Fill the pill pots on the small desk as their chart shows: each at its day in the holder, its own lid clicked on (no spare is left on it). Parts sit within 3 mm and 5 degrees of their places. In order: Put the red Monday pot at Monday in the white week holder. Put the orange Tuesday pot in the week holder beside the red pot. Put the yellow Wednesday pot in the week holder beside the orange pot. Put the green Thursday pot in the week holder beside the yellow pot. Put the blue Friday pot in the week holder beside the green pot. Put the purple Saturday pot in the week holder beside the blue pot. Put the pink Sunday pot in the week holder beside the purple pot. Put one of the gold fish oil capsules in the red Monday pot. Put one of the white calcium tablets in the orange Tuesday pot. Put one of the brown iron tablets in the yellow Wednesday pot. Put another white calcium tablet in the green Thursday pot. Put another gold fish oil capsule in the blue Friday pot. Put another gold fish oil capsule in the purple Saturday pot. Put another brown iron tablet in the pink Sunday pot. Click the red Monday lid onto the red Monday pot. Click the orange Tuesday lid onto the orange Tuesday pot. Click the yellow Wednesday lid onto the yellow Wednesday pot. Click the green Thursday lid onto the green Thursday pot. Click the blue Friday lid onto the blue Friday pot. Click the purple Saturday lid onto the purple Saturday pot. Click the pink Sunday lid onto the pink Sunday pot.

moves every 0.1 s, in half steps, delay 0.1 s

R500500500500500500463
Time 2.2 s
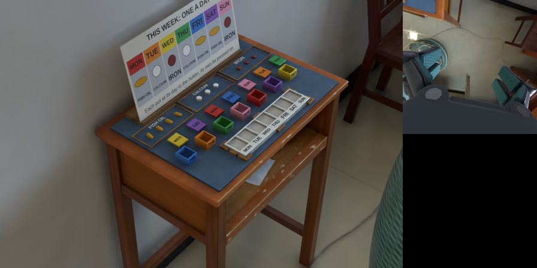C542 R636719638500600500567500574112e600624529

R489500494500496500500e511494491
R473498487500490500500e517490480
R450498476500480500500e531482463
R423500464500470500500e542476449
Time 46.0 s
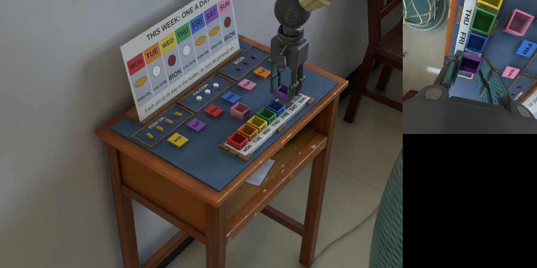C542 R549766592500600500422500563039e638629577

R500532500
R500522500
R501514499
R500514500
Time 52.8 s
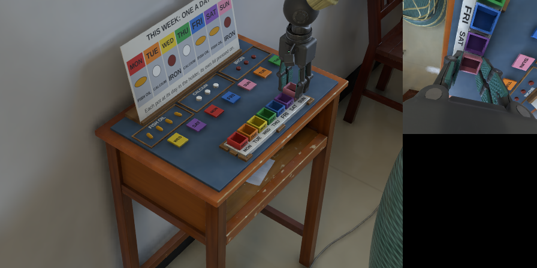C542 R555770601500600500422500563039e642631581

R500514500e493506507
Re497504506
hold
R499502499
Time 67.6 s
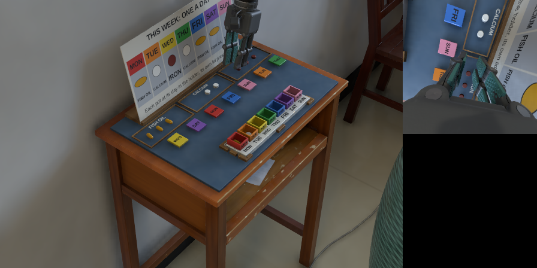C542 R518769630484597480422501563024e630659610

hold
hold
R499500499
hold
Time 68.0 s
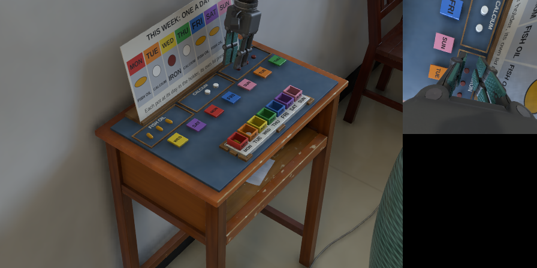C542 R518770631484597480422500563024e630659610

hold
R500516500
R503528500
R503528500
R501516501
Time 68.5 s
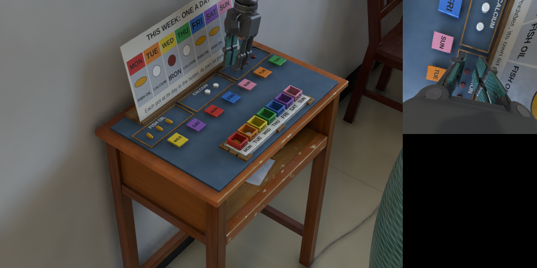C542 R518773631484597480422500563024e629661611

hold
hold
R500502500500500500486
hold
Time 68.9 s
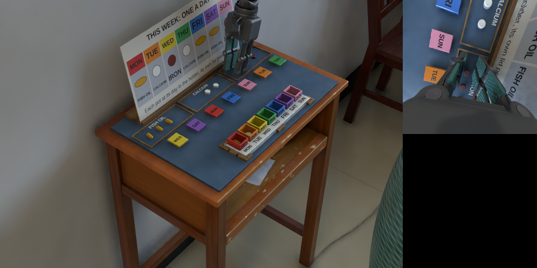C542 R518774631484597480422500563024e629661612

hold
hold
hold
R500502497500500500497
R500502497500500500506
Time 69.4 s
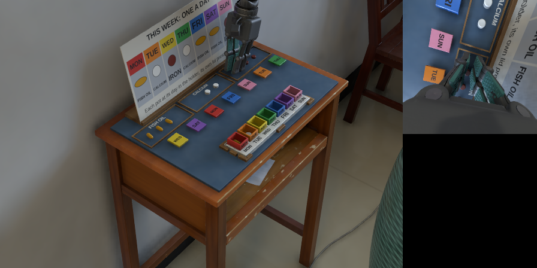C542 R518775631484597480422500563012e629661612

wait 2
R500486500
R500470497
R501458487
R503458472
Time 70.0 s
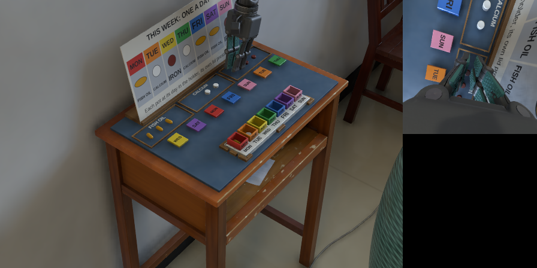C542 R518771631483597480422500563012e630658610

R507462445
R511468418e520464472
R514480404
R514494401499500499500
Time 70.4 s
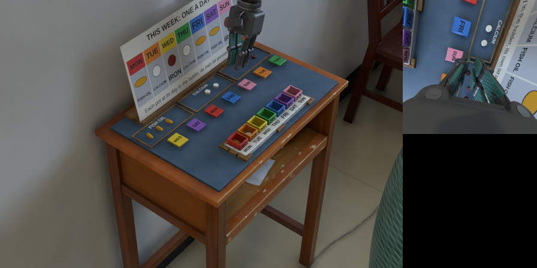C542 R520763617483597481422499563012e634650604

R512500402
R512500402
R514498401
R514500401
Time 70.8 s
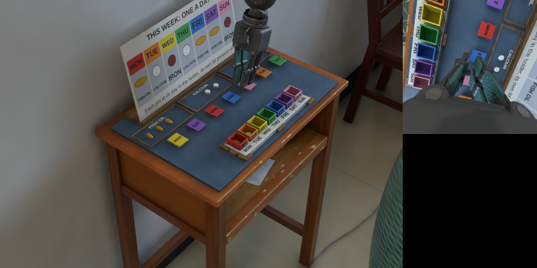C542 R523763596484597480422500563012e634643595

R514500401
R512500402
R512508414
R509518431
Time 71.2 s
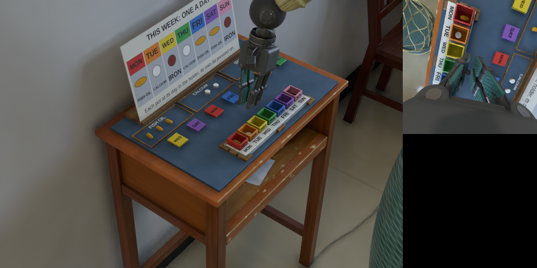C542 R526763574484597480422500563012e632636586

R504518456
R503514477
R503508491
R501504499
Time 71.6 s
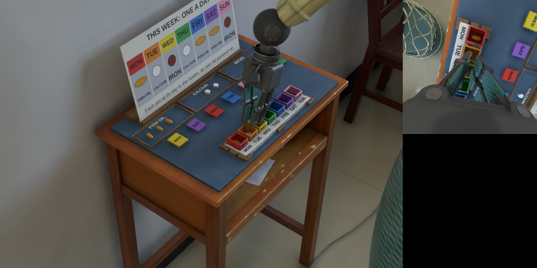C542 R527767566484597480422500563012e630635584

hold
hold
hold
R499500499500500500510
hold
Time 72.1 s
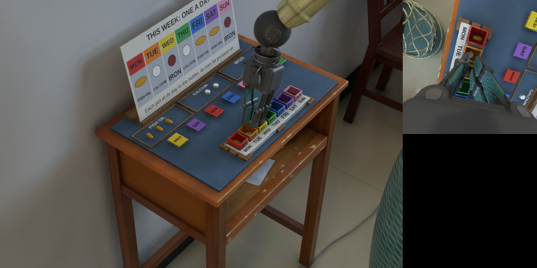C542 R527767566484597480422500563013e630635585

R500500500
hold
R500496500
R500488500
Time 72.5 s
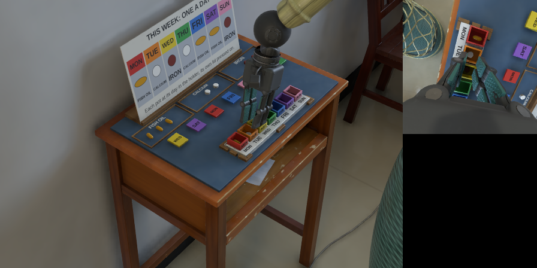C542 R527767566484597480422500563023e630635585

R493486507
R483490520
R465496541
R447496565
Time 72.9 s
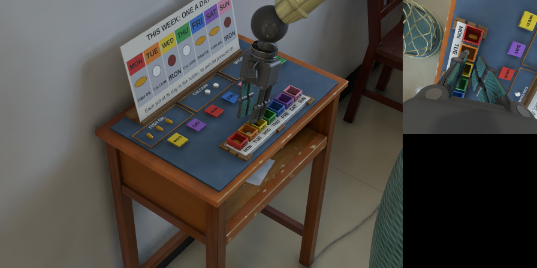C542 R523765571484597480422500563023e629637586

R435498580
R431500584
R431500584
R431500584
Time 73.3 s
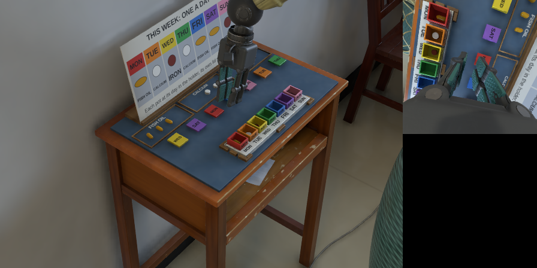C542 R509764589485597479422501563023e620646594

R437508578
R447522565
R462526544
R478520523
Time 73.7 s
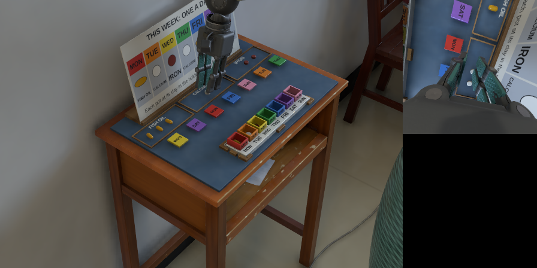C542 R498767602485597479422501563023e613653599

R492512509
R499504501
hold
hold
hold
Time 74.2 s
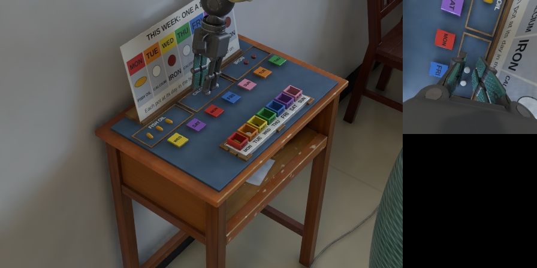C542 R496770604484597480422500563023e610656600

hold
R499514499
R499528499
R499528499
R500516500
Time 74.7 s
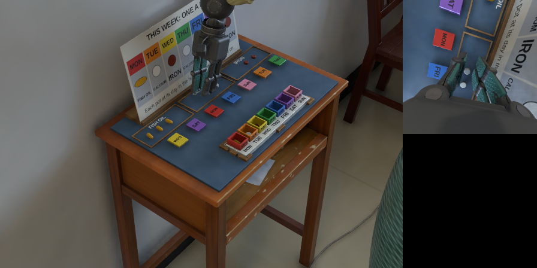C542 R496774604484597480422500563023e609658601

hold
R500502500500500500489
hold
hold
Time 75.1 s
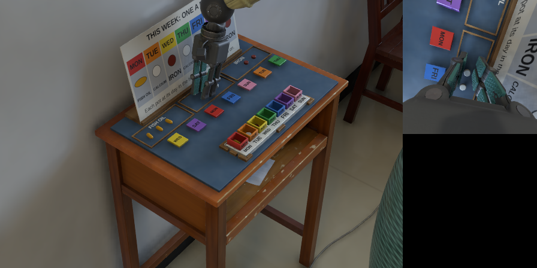C542 R496775604484597480422500563015e608658601

hold
hold
R501502499500502500496
hold
R500502500500500500500
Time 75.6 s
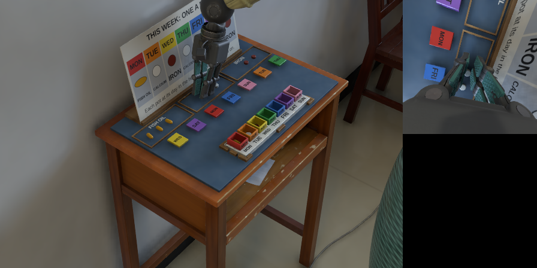C542 R496775604484597480423500563014e609658601

hold
R500498500
R500486500
R501470499
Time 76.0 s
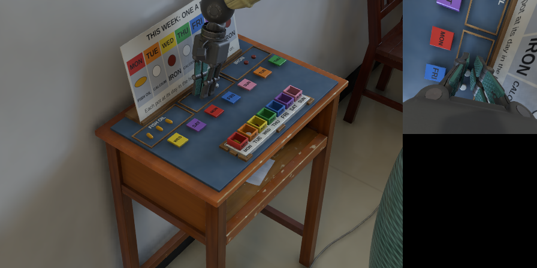C542 R496774604484597480422500563014e609657601

R510458490
R523456480
R546460462
R570470443
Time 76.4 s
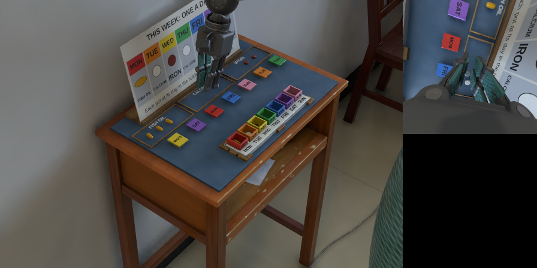C542 R502765600483597480422500563014e616651598

R582484432
R584494432
R584500432
R583502433
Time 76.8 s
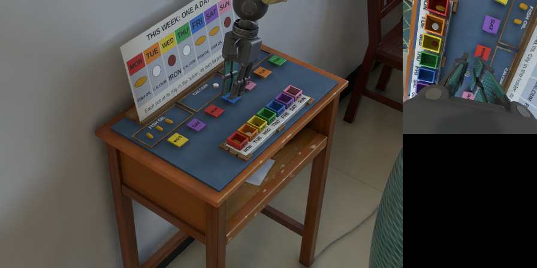C542 R520763585483597480423499563014e630641592

R573508440
R561516450
R538520467
R518516484
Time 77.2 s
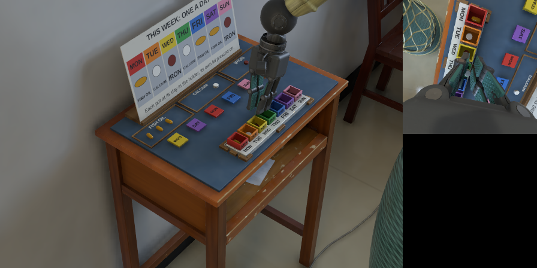C542 R533766574483597480422499563014e637636588

R506510494
hold
R500502500
hold
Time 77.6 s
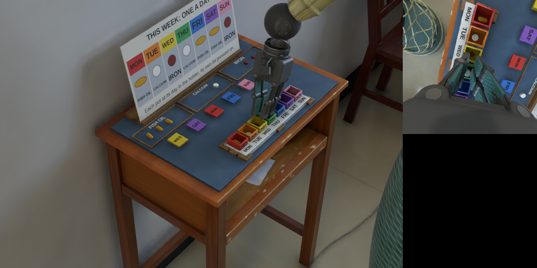C542 R534767574484597480422500563014e637636588

hold
hold
R501498499500500500510
hold
R499500499
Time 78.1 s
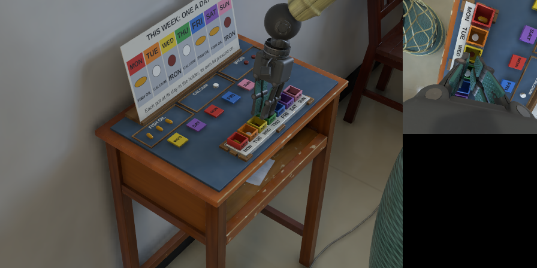C542 R534767574484597480422500563014e637636588

hold
hold
hold
hold
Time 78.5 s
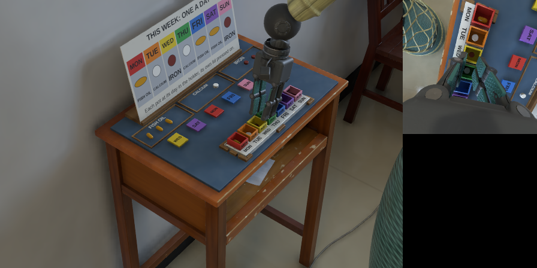C542 R533767574484597480422500563024e637636588

hold
R500498500
R500492500
R497486500500500500505
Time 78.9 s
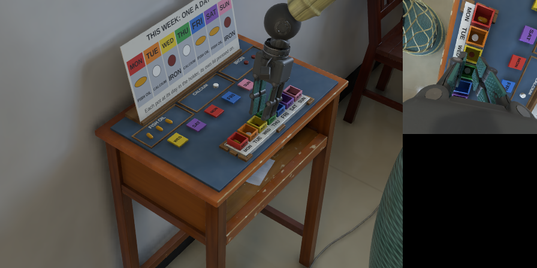C542 R533767574484597480422500563024e637636588

R482486499
R459492499500498500500
R428498499500496500500
R402500499500496500500
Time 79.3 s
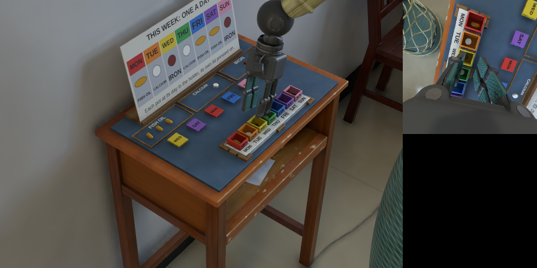C542 R525765574484597480421500562029e631638588

R391500499500496500500
R390500498500496500500
R388500499501496501500
R388500499500496503500
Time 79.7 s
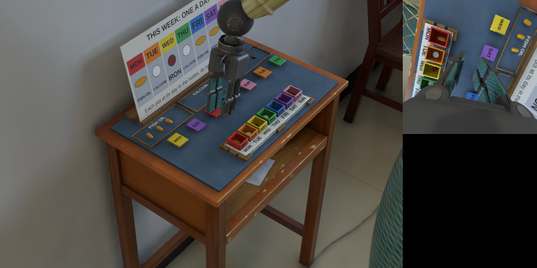C542 R501765574486597479419501559029e611644587

R390500498500496503500
R394502499
R405512499501498501500
R422524499501496501500
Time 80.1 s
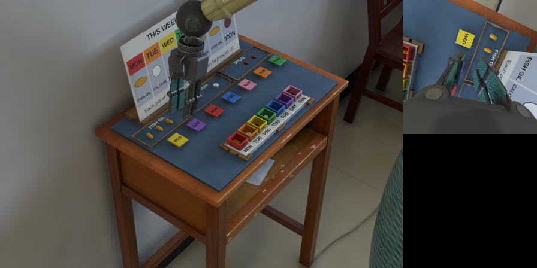C542 R478766573486597479418501557029e593653585

R452524500
R479518502
hold
R500502500
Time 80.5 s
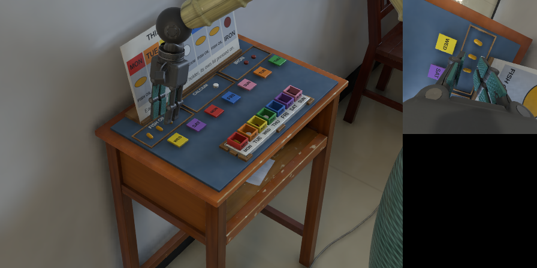C542 R472770573486597479417500556029e587658585

hold
hold
R500498500
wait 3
R500514500
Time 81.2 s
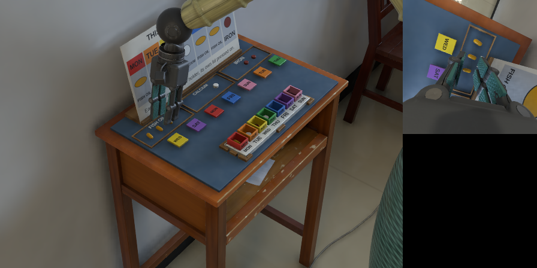C542 R472770573486597479417500556029e587658585

R500528500500502500497
R500526500
R500516500
hold
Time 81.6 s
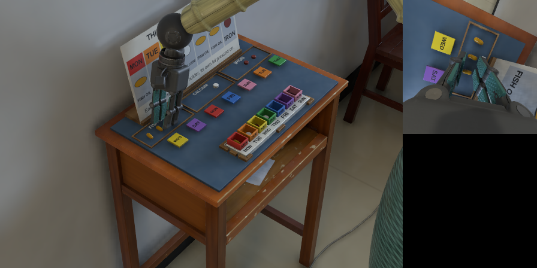C542 R471774573485597479418500557026e585660586

hold
R499500499500500500493
hold
R501500499500500500496
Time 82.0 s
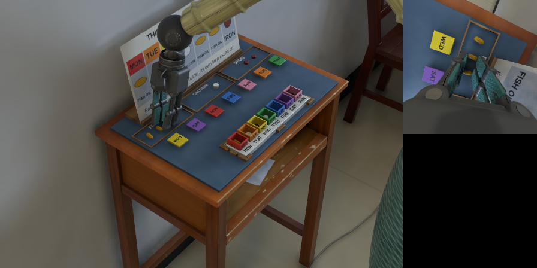C542 R471774573485597479418500557021e585660586

hold
hold
hold
R500484500
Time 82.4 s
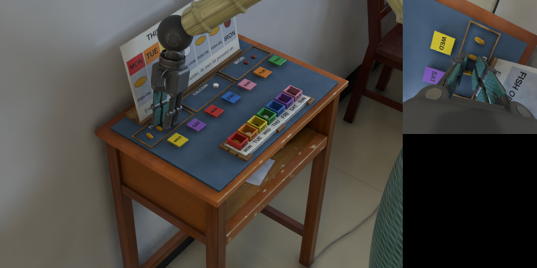C542 R472774573485597479418500557021e585659586

R500468500
R513458501
R531460503
R559464508500502500500
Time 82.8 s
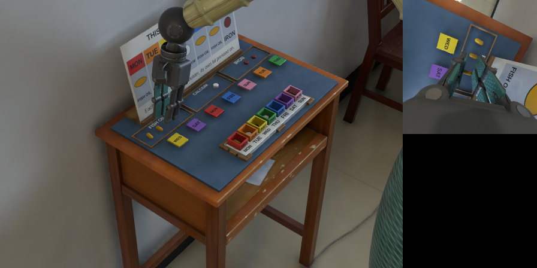C542 R475767574485597479418500557021e590655585

R585472511499504499500
R600484512499504499500
R603494512
R603500512499502499500
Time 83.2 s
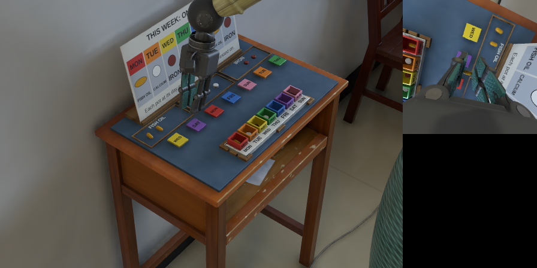C542 R495763576484597479419499559021e608646588

R602500511499504499500
R603500512
R603500512501502499500
R603500512501504499500
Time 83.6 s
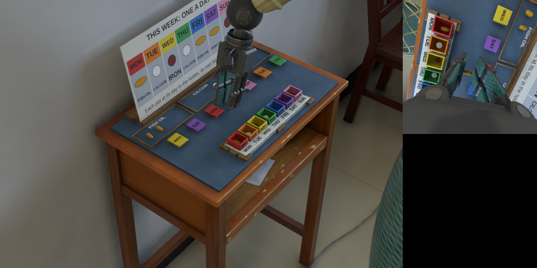C542 R517763579483596480421499561021e627641590

R602500511
R589508509500502497500
R574518508
R545520505
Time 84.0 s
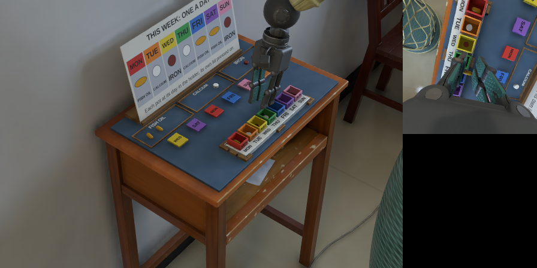C542 R537765581483597480422499563021e643638591

R523514503
R507508501499502499500
R503504500
R500502500500500500500
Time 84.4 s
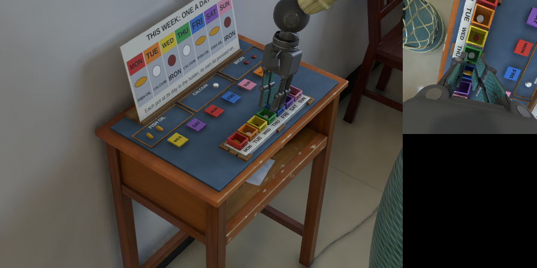C542 R540767582484597479422500563021e645638592

hold
hold
hold
R500500500500500500510
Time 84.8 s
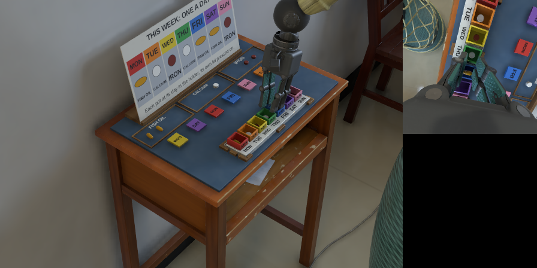C542 R540767582484597480422500563021e644638592

hold
hold
hold
hold
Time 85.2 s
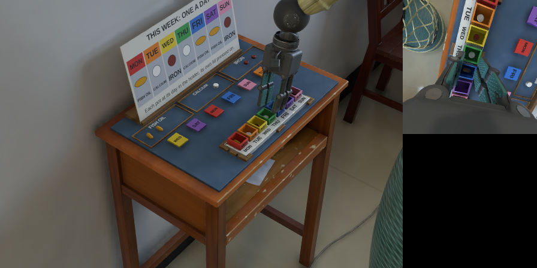C542 R540767582484597480422500563031e644638592

R499492499
R497486497
R484486496500500500497
R467492493
R438496489500502500500
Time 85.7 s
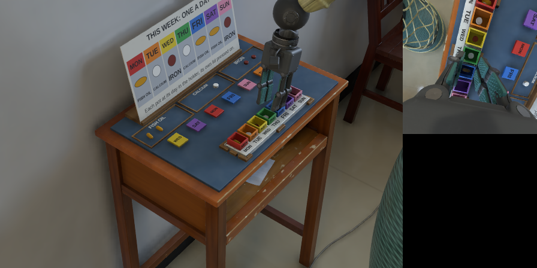C542 R537765581484597480422500563028e642638591

R414496482
R404498481500502500500
R404500481
R407500481501502501500
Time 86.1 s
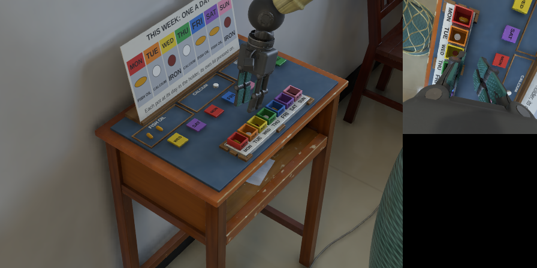C542 R519765578484597480423501564028e625640589

R405500479
R402500479500502503500
R402500482
R405500482499504501500
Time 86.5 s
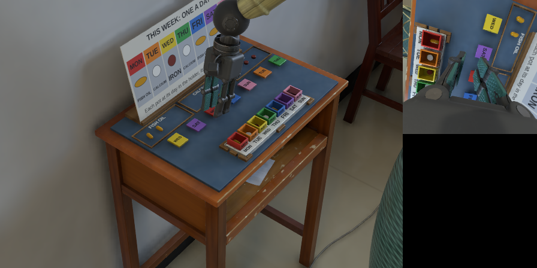C542 R498765573484597480424500565028e607644585

R407500481
R405500479501502501500
R407502481
R418514484501502501500
